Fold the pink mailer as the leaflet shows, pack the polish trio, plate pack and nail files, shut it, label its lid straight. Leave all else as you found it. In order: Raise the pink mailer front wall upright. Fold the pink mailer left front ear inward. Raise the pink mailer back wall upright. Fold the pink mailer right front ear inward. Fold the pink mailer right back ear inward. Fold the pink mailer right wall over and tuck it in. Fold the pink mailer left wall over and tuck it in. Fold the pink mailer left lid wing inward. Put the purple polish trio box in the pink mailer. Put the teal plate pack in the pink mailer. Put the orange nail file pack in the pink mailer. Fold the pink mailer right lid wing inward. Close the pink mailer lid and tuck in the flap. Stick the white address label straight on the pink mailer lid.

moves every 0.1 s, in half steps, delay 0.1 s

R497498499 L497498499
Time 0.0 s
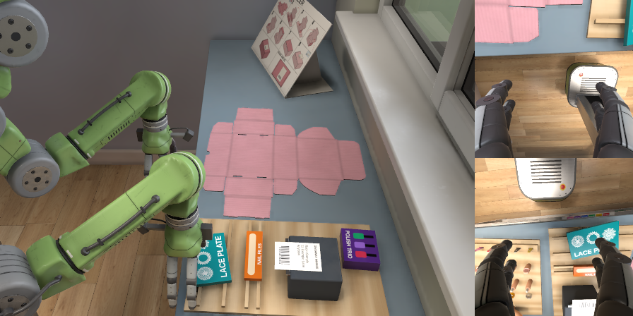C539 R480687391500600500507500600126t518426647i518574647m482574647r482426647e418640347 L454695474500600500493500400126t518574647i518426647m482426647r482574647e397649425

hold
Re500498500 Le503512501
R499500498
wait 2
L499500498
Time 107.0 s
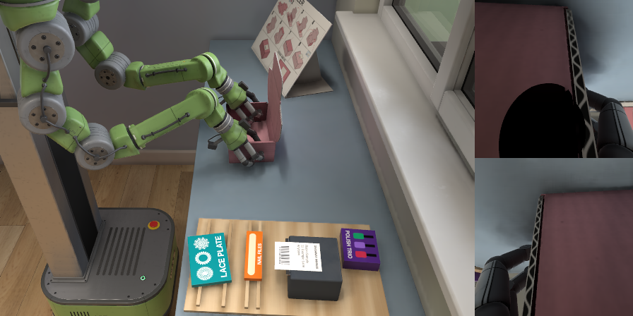C539 R519715515564577503496500600005t518487627i518508626m482509626r482487627e411680483 L520713567567574504493501600006t518512626i518491626m482490625r482512626e404677577

Lt500499500i500505498m500506498r500491496
Li500504498m500505499r500492497
Lt500500501i500503499m500504499
Lr500493497
Li500502499m500503499
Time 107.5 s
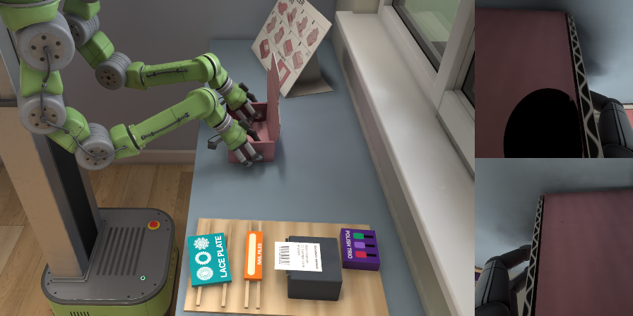C539 R519715515564577502496500600005t518487627i518508626m482509626r482487627e411680483 L520714566565576505493500600006t518513627i518491626m482490626r482512627e405677577

hold
L499540503t500500501i500501499m500502499r500495498
L504520503t500500499i500501500m500501500r500498500
L508500503t500501500i500499500m500499500r500501500
L511490504i500499500
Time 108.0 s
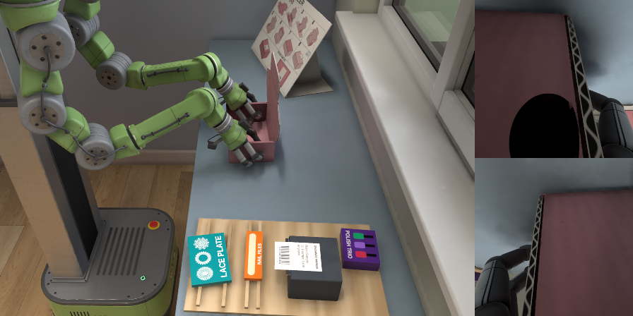C539 R519715515564577502496500600005t518487627i518508626m482509626r482487627e411680483 L519715567564577505493500600007t518514628i518490626m482490626r482512627e405677577

L512484501t500502500i500498500m500498500r500502500
L509486500t500503500i500498500m500498500r500503500
L504484500t500507501i500492501m500492501r500507501
R501534497 L503454501t500512503i500485503m500486503r500513502
L500424504501500502500t500513503i500483503m500484503r500514502
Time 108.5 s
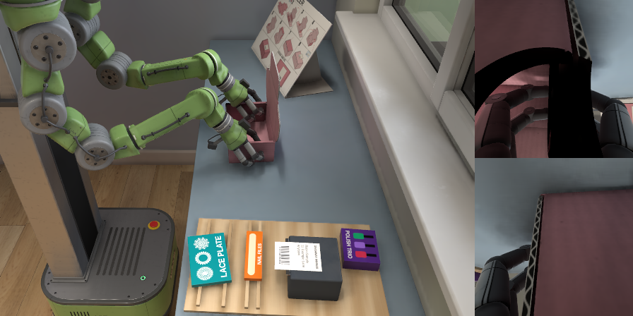C539 R519715515564577503496500600005t518487627i518508626m482509626r482487627e410680482 L521710567567575505493500600015t518517628i518487627m482486627r482516628e405676577

L493418521499500512500t500510503m500488503r500511502
L484432545498500523500i500493502m500493502
L473466573498502537500i500497501r500503501
L464498595498502550500
L461512608498502555500t500500499m500499500
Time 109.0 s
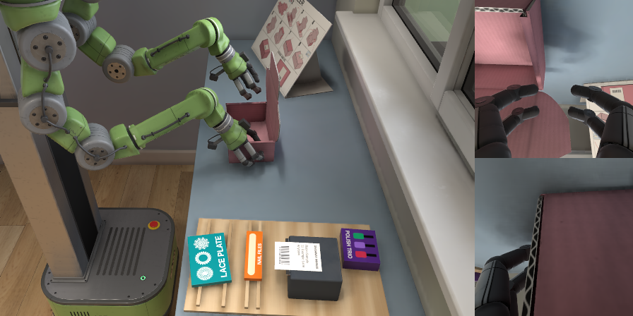C539 R519715515564577503496500600005t518487627i518508626m482509626r482487627e410680482 L516693576555584503493500600045t518531632i518470630m482470631r482530630e412670577

L476514605497500553500
L521514588497500544500
L568512567500500531500
L599508538502500517500
L612506510501500506500
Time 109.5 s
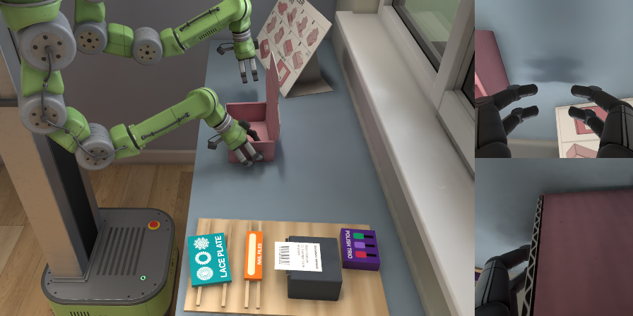C539 R519715515564577503496500600005t518487627i518508626m482509626r482487627e410680482 L516696601516599500494501600046t518531631i518470630m482469631r482530630e435657585

L600504476
L576502456
L543502466
L515502486
hold
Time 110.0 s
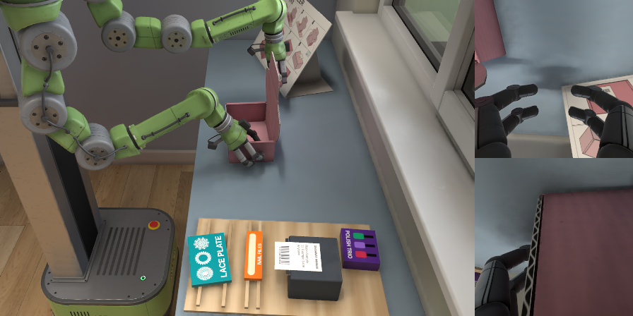C539 R519715515564577503496500600005t518487627i518508626m482509626r482487627e410680482 L538696597513599501494500600046t518531631i518470630m482469631r482530630e455649585

hold
hold
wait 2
L502504499
L504506498
hold
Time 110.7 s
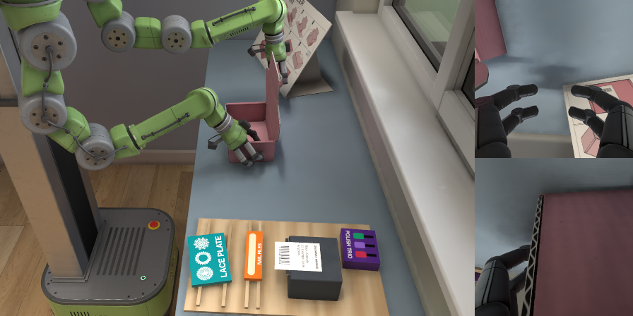C539 R519715515564577503496500600005t518487627i518508626m482509626r482487627e410680482 L538697597514599501494500600046t518531631i518470630m482469631r482530630e455650585

hold
L499502498
L481502494
L462502490500498500500
L450500484
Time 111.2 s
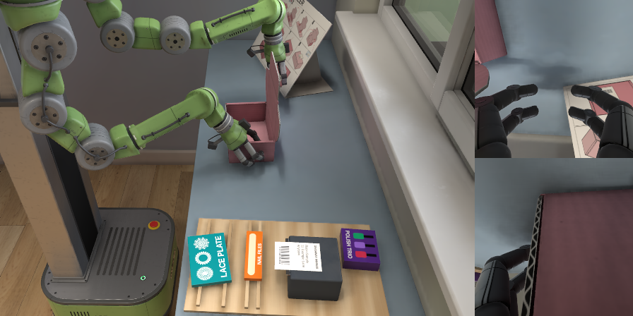C539 R519715515564577503496500600005t518487627i518508626m482509626r482487627e410680482 L536697596514599501494500600046t518531631i518470630m482469631r482530630e453651585

L446502480
L447502470i500499500
L449502460
L451502450e455516480
L451502446e455516482
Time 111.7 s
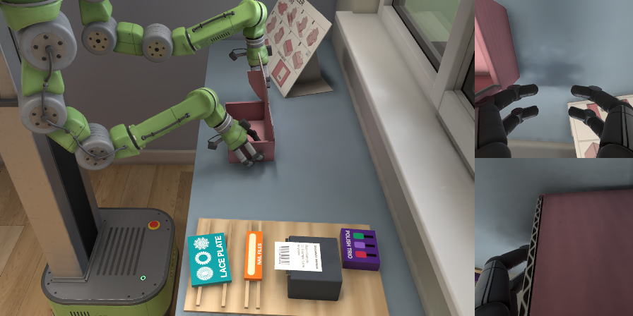C539 R519715515564577504495499600005t518487627i518509626m482509626r482487627e410680482 L522697589515599501493500600045t518531631i518470630m482469631r482530630e439655581

L461502443i500498500
L476502443
L499504443
L520504450i500501500m500498500
L537502462i500501500
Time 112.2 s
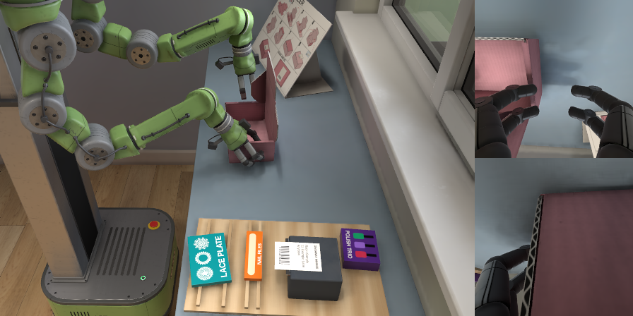C539 R519715515564577504495499600005t518487627i518509626m482509626r482487627e410680482 L513697575514599501493500600047t518531631i518468630m482470631r482530630e431658577

L544502472m500498500
L532500484m500498500
L510502497
L471502519
L440502541
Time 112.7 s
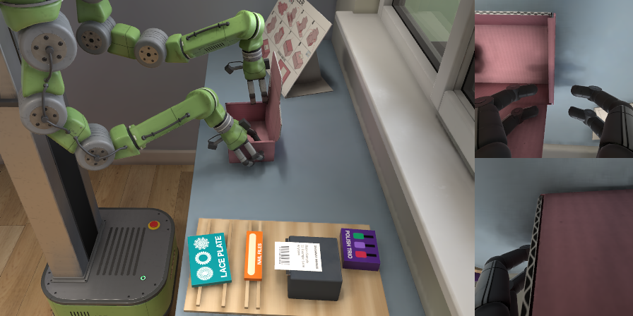C539 R519715515564577503495500600005t518487627i518509626m482509626r482487627e410680482 L520697568514599501493500600046t518531631i518469630m482469630r482530630e438656574

L435502567
L448502581
L472502556m500501500
L492502520
L501502502
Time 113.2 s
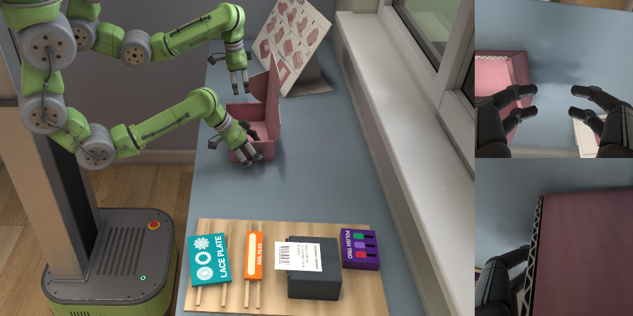C539 R519715515564577503495500600005t518487627i518508626m482509626r482487627e410680483 L506697584515599500493501600046t518531631i518469630m482468631r482530630e424659579

hold
hold
hold
hold
R505514496t500507496i500491494m500490494r500512493 L478474528502520508500t500503503i500495504m500496504r500505504
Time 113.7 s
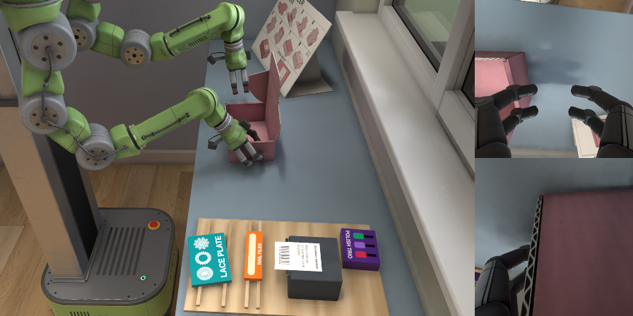C539 R519715515564577503495500600005t518487627i518508626m482509626r482487627e410680482 L506697584514599501493500600046t518531631i518469630m482469631r482530630e424658579

R507496496t500501500i500499500m500499500r500502500 L456448555503542514500t500507509i500491512m500491512r500509512
R510486497t500499500i500501500m500501500r500499500 L458456560504552505500t500514515i500486515m500486515r500515515
R508482498t500498500 L470476557504558494500
R501484497t500497500i500502500m500502500r500497500 L478490551503560492500t500507507
R497482499t500497500i500503500m500502500r500497500 L483496548503558492500r500501502
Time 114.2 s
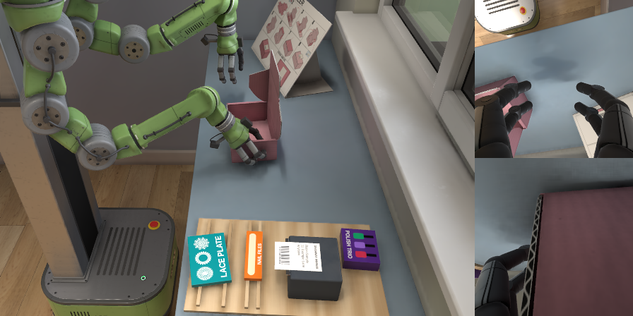C539 R521713515566576503496500600008t518486628i518510626m482511626r482487628e411680483 L498689596512599499530498595073t518544645i518455645m482455645r482545645e421656582

R498454501t500491501i500510502m500510502r500491501 L487498546502558495500
R494420496499500503500t500487502i500517503m500516503r500486502 L491500545501558497500
R474406479498498528500t501484505i500521508m500521508r500481508e513490505 L492500542498554501500e511486519
R453404463497494553500t501485511i500522515m500522515r500482514 L491500540497552504500
R454422460497494557500t501483516i500517515m500516515r500480516 L490500538500552500500
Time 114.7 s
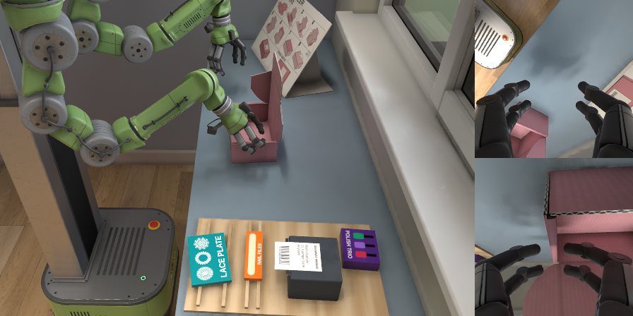C539 R518697513561579503495500600037t518472630i518525630m482525630r482473631e414678484 L495688609513599491575496566075t518546647i518454646m482454646r482546647e422657586

R466456459499498547500t500484513i500516511m500516511r500485510 L489500541502554490500
R476478456497502539500t500483506i500519505m500519505r500481505 L491498545496558493500
R479484457498502537500t500481502i500521503m500521503r500481502 L491498545492558506500
R484490468500502527500t500484500i500518501m500517501r500484501 L493498532492542511500
R493496486500500513500m500510500r500491500 L495498513496518506500
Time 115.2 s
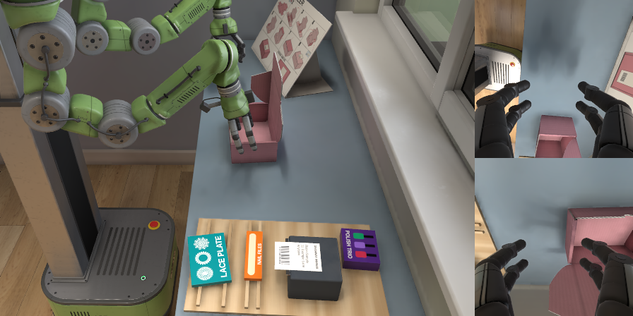C539 R508686501523597502493500600094t518445647i518555647m482555647r482443647e429662485 L493688620506598482598497518075t518546647i518454646m482454646r482546647e427652593

L496498502
Rt500498500
Rt500499500
L499500498500500500500
R499500498
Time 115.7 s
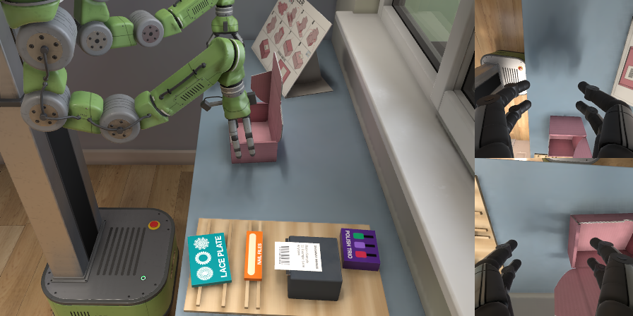C539 R507685500517598502493499600115t518434647i518565647m482565647r482435647e430660485 L492688622502598480599500510075t518546647i518454646m482454646r482546647e429649595

R498500496
hold
hold
hold
B502495499
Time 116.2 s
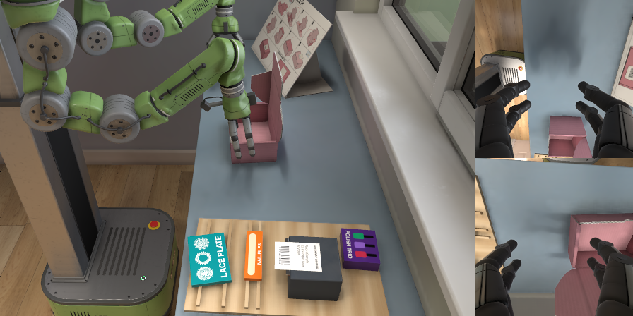C539 R507685499517598502493499600115t518434647i518565647m482565647r482435647e430660484 L492688622502598479599500510075t518546647i518454646m482454646r482546647e429649595

B506483498
B510468496
B514457495
B515453494
B514457494
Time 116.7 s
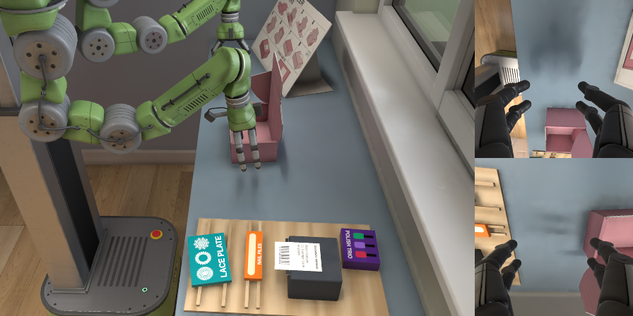C539 R512685483517598501495499600115t518434647i518565647m482565647r482435647e433660472 L498688606502598479600500509075t518546647i518454646m482454646r482546647e433649582

L495500504 B510468496
B505485498
hold
hold
hold
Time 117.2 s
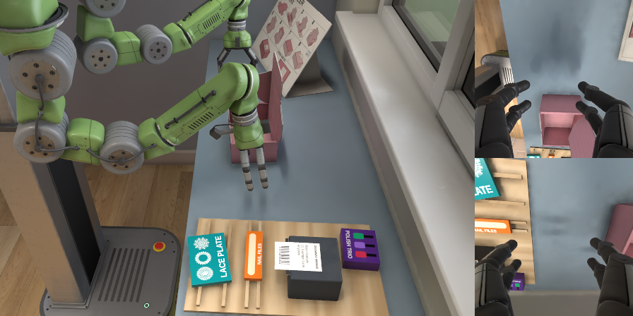C539 R515685470517598502496499600115t518434647i518565647m482565647r482435647e437660457 L502688593502598480600500508075t518546647i518454646m482454646r482546647e439649567

hold
hold
hold
hold
hold
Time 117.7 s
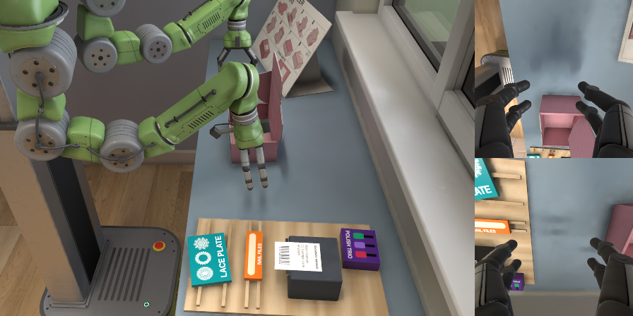C539 R515686470517599502496499600115t518434647i518565647m482565647r482435647e437660457 L503688593501598480600500508075t518546647i518454646m482454646r482546647e439649568

hold
R537500471501502497500e526492494
R577502440500506496500e552486488
R592504428499506494500e565488484
R592504428498506492500
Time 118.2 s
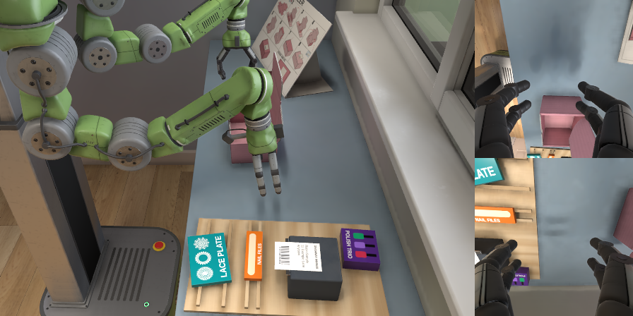C539 R526686462519598501498499600115t518434647i518566647m482565647r482435647e443658456 L502688594502598479600500508075t518546647i518454646m482454646r482546647e439649568

R589500432500506491500
R589498432500508491500
R588500430500508491500
R590502429498506492500
R590502429497506490500
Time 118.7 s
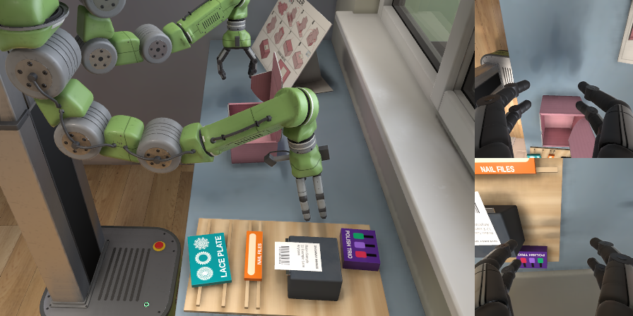C539 R551687444524597499504500600115t518434647i518566647m482565647r482435647e461653450 L503688594502598479600500508075t518546647i518454646m482454646r482546647e438649568

R591500431499506489500
R589500432500506491500
R582500435500506491500
R550498460
R515496486
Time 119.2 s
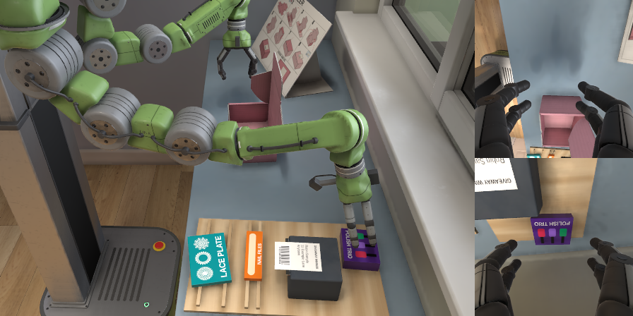C539 R575688426529596498509500600115t518434647i518566647m482565647r482435647e479640441 L503688593502598479600500508075t518546647i518454646m482454646r482546647e438649567

R499498498498502496500
hold
hold
hold
hold
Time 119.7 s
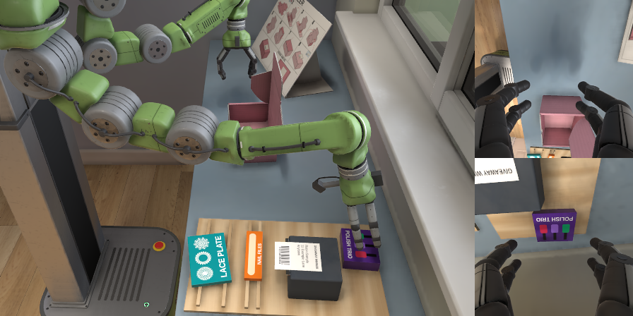C539 R575688425531595497510500599115t518434647i518566647m482565647r482435647e480639440 L502688593502598479600500508075t518546647i518454646m482454646r482546647e438649568

R501524502
R502550504
R499562503
R498560501
R498560501
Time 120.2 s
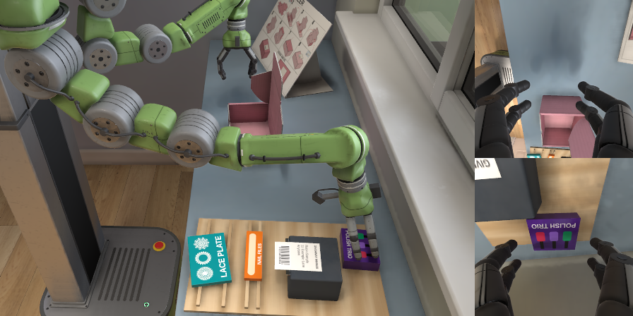C539 R576699426530595497510500599115t518434647i518566647m482565647r482435647e481641440 L503688593501598479600500508075t518546647i518454646m482454646r482546647e438649568

R498558501
R498546501
R497532499
R497516499
hold
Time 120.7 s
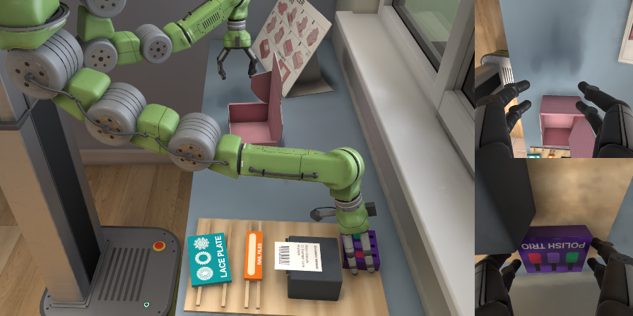C539 R576712426531595497510500599115t518434647i518566647m482565647r482435647e481644440 L503688593501598479600500508075t518546647i518454646m482454646r482546647e438649567

hold
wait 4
R496496500
hold
hold
hold
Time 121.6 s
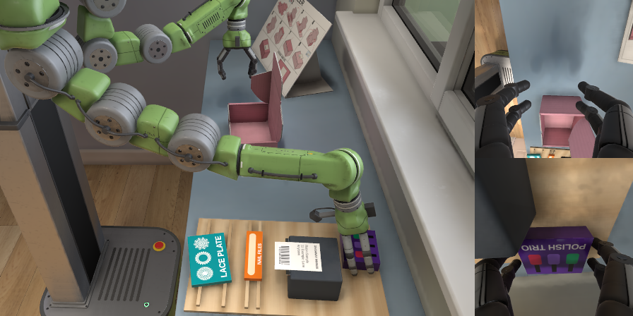C539 R576712426531595497510500599115t518434647i518566647m482565647r482435647e481644440 L503688593501598479600500508075t518546647i518454646m482454646r482546647e438649568

Rt500506500i500495500m500495500r500505500
Rt500512500i500490500m500489500r500510500
Rt500511500i500489500m500488500r500511500
Rt500502500i500499500m500499500r500501500
Rt500500501i500495501m500495501r500505501
Rt500506502i500488502m500487502r500512502
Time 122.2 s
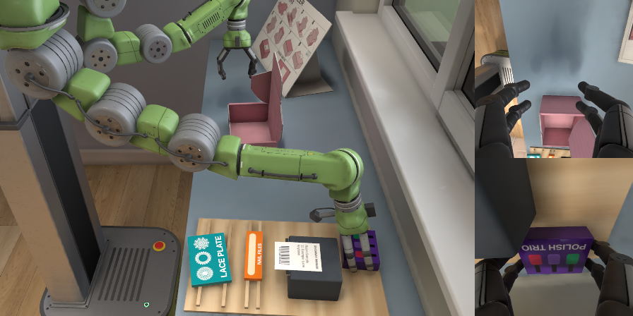C539 R576712426531595497510500599099t518443647i518558647m482558647r482442647e481644440 L503688593501598479600500508075t518546647i518454646m482454646r482546647e438649568

Rt500511501i500481501m500481501r500519501
hold
Rt500510500
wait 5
R496486500
R496468500
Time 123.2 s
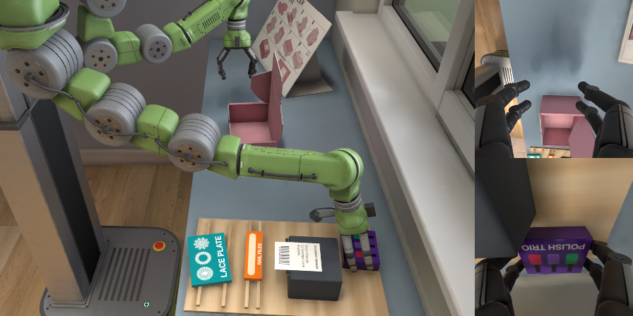C539 R576711426531595497510500599094t518445647i518554648m482554647r482445648e481644440 L503688593501598479600500508075t518546647i518454646m482454646r482546647e438649568

R497430499
R495398503
R480394519501500502500
R459410538501498506500
R433448564501496511500
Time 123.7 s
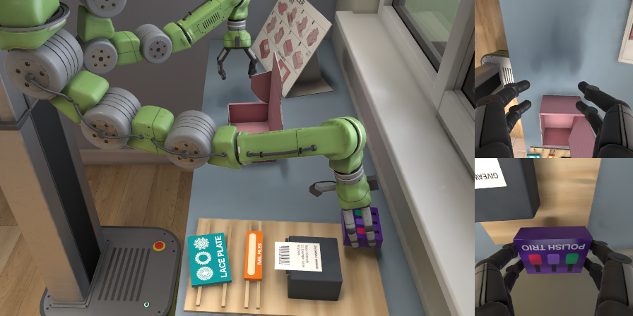C539 R573691429530595497510500600094t518445647i518554648m482554647r482445648e479643441 L503688593501598479600500508075t518546647i518454646m482454646r482546647e438649567

R414480584500496513500
R403498594501496515500
R403498594501496515500
R403498594501496515500
R403498592501494515500
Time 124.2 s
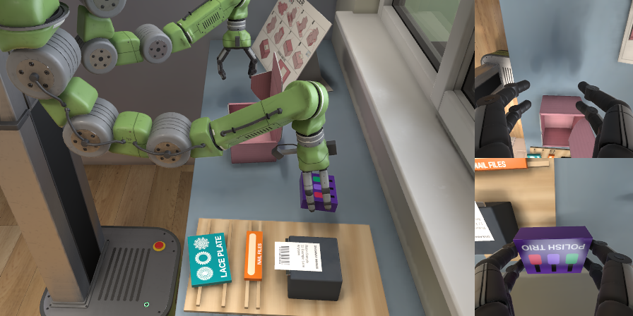C539 R549686452520598498506501600094t518445647i518554648m482554647r482445648e466651452 L503688594501598479600500508075t518546647i518454646m482454646r482546647e438649568

R401500593503494516500
R403500594503496516500
R405500598501496515500
R411500599502494513500
R422500609501494506500
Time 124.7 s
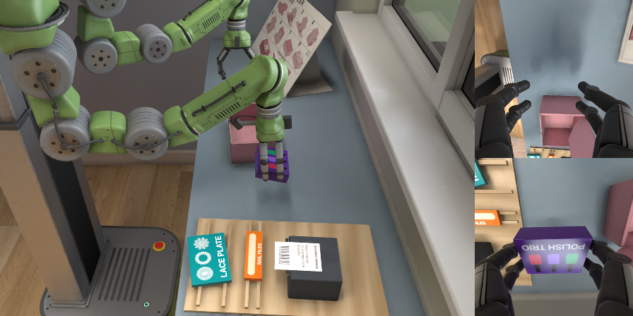C539 R524686478508600499502501600094t518445647i518554648m482554647r482445648e451654461 L503688593501598479600500508075t518546647i518454646m482454646r482546647e438649568

R435500618501494502500
R454500625502494495500
R472498629502496486500
R484498632502496481500
R493498632503494479500
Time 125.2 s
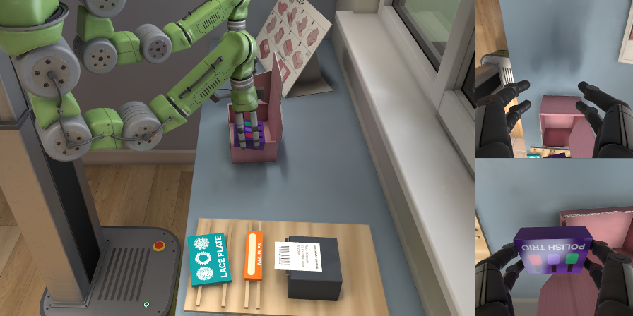C539 R511686511514599500497501600094t518445647i518554648m482554647r482445648e444657473 L503689594501598479600500508075t518546647i518454646m482454646r482546647e439649568

R496498633504494476500
R498498623504496476500
R498496577504496485500
R496496524504498494500
hold
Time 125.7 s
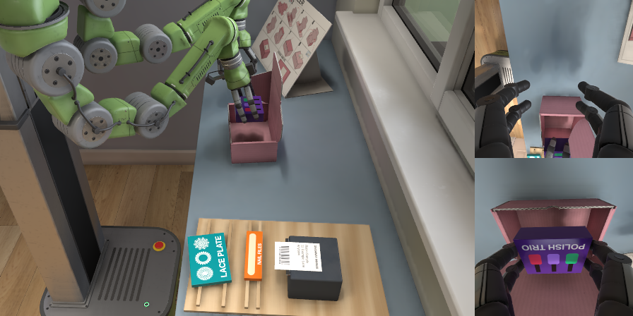C539 R511686540530595501493501600094t518445647i518554648m482554647r482445648e444660489 L503689594502598479600500508075t518546647i518454646m482454646r482546647e438649567

hold
R499498498
hold
hold
hold
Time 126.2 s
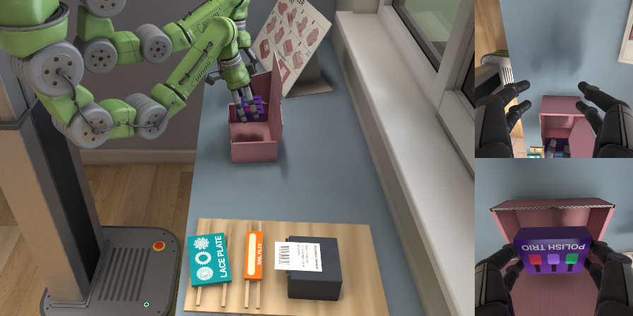C539 R511686540531595502493500600094t518445647i518554648m482554647r482445648e444661489 L503689594501598479600500508075t518546647i518454646m482454646r482546647e438649567

hold
hold
R498498496
R500498496
hold
hold
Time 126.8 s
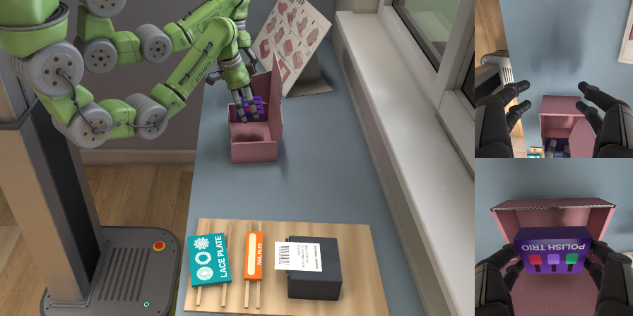C539 R512686540531595502493500600094t518445647i518554648m482554647r482445648e444661488 L503689594501598479600500508075t518546647i518454646m482454646r482546647e438649567

hold
R499528498
R504558498
R506568499
R506564499
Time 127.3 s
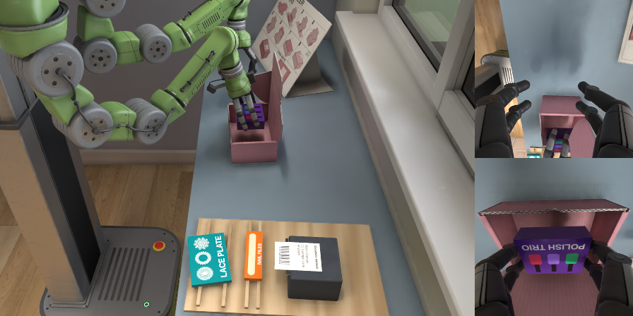C539 R512695540531595502493500600094t518445647i518554648m482554647r482445648e443664487 L503688594502598479600500508075t518546647i518454646m482454646r482546647e438649567

R504566498
R504564498
R502548499
R499530498
R497512499
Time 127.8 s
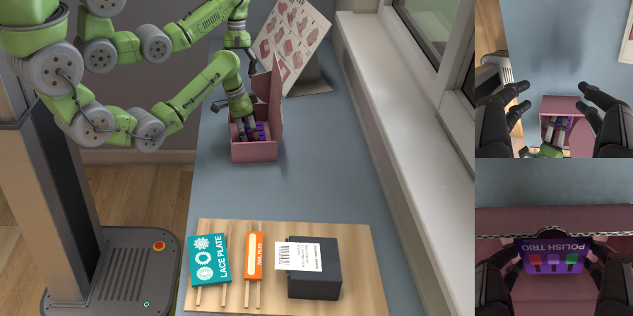C539 R514711540531595502494500600094t518445647i518554648m482554647r482445648e442669485 L503688594501598479600500508075t518546647i518454646m482454646r482546647e438649567

hold
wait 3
Rt500505501i500493501m500492501r500509501
Rt500500499i500500501m500500501r500500501
R499496498t500499500i500501500m500501500r500499500
Rt500498500i500501500m500501500r500498500
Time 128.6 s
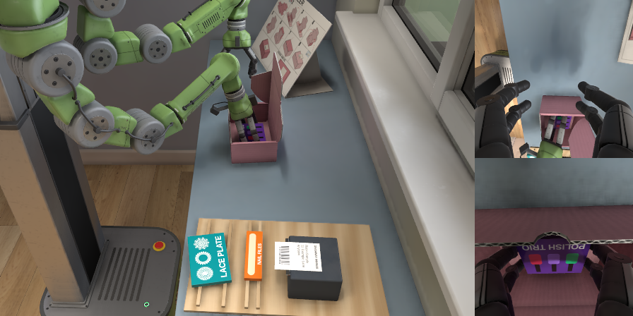C539 R514712540531595502493500600096t518444647i518556648m482556648r482444648e441670485 L503689594501598479600500508075t518546647i518454646m482454646r482546647e438649567

R499492498t500498501i500501500m500501500r500498500
R496484497t500498500i500502500m500502500r500498500
R496444497t500492500i500509500m500509500r500491500
R497404495t500487499i500515499m500514499r500486499
R498392479499500503500t500487499i500514499m500514499r500487499
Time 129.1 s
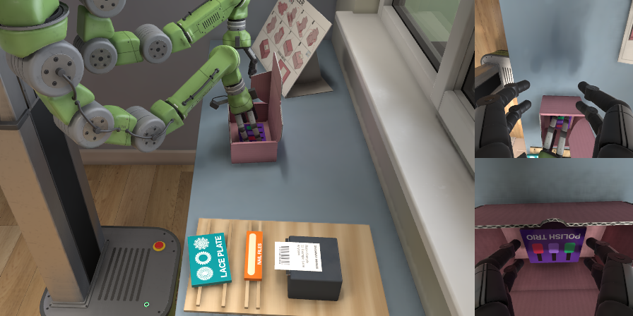C539 R514704540531595503493500600109t518437647i518562648m482562648r482437648e442668486 L503689594501598479600500508075t518546647i518454646m482454646r482546647e438649567

R495406453498500505500t500492499m500509499
R494444414498500510500
R489482378498500514500
R488500361499500516500
R490504360499500516500
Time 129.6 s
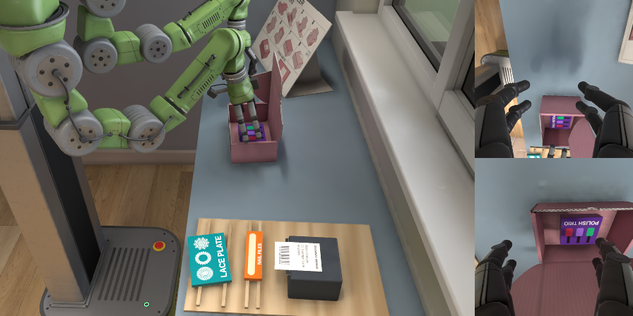C539 R512688519524597502493499600126t518426646i518574647m482574647r482426647e443664479 L503689594501598479600500508075t518546647i518454646m482454646r482546647e438649568

R488504361496500515500
R487504364496498515500
R484506363496498515500
R482508362496500515500
R475510363497498512500
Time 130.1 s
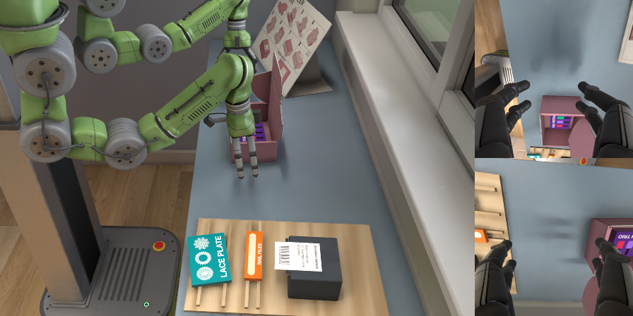C539 R508689482510599502491499600126t518426646i518574647m482574647r482426647e436662462 L503689594501598479600500508075t518546647i518454646m482454646r482546647e439649568

R471510363498498510500
R466512363497498508500
R462516367496496506500
R460518368
R457518367497498504500
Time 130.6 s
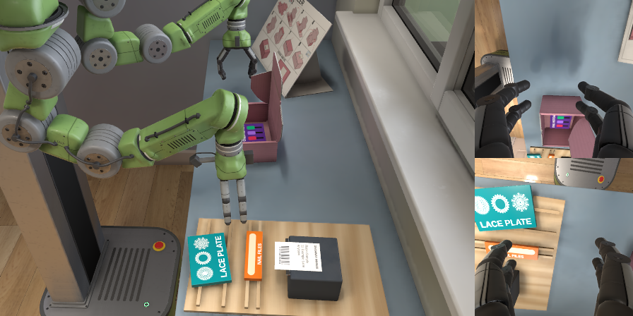C539 R500693445503600501489499599126t518426646i518574647m482574647r482426647e427659451 L503688593502598479600500508075t518546647i518454646m482454646r482546647e439649568

R457518367498496505500
R460516377498496505500
R474510424
R489504472
hold
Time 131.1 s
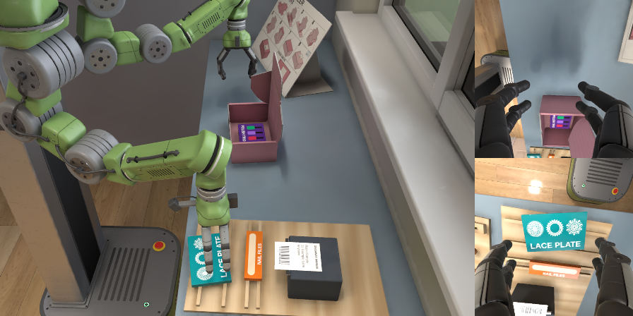C539 R491697418500600501486499599126t518426646i518574647m482574647r482426647e424659446 L503688593502598479600500508075t518546647i518454646m482454646r482546647e439649568

hold
hold
hold
R498500501
hold
hold
